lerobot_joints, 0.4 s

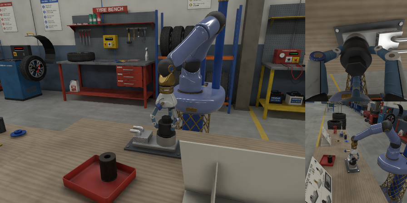R joints -36 47 -54 107 48 53 82, 506 -30 117, -1 0 -100, -54 -84 0, 64, tips 0 -41 146, 34 21 146, -33 20 146. Torso joints 593. Camera 1265 180 475, -90 -32 -30, -34 94 -1
{"j1.pos": -35.9, "j2.pos": 46.9, "j3.pos": -53.8, "j4.pos": 107.0, "j5.pos": 47.8, "j6.pos": 52.7, "j7.pos": 81.6, "grip.pos": 45, "thumb_x.pos": 0.0, "thumb_y.pos": -40.6, "thumb_z.pos": 146.1, "index_x.pos": 34.4, "index_y.pos": 20.6, "index_z.pos": 146.0, "middle_x.pos": -33.3, "middle_y.pos": 20.0, "middle_z.pos": 146.0, "t1.pos": 592.9}

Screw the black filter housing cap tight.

{"j1.pos": -40.4, "j2.pos": 51.7, "j3.pos": -61.4, "j4.pos": 107.2, "j5.pos": 55.2, "j6.pos": 57.2, "j7.pos": 119.8, "grip.pos": 34, "thumb_x.pos": 0.0, "thumb_y.pos": -29.0, "thumb_z.pos": 143.3, "index_x.pos": 21.4, "index_y.pos": 9.6, "index_z.pos": 142.1, "middle_x.pos": -19.0, "middle_y.pos": 10.4, "middle_z.pos": 142.0, "t1.pos": 592.8}
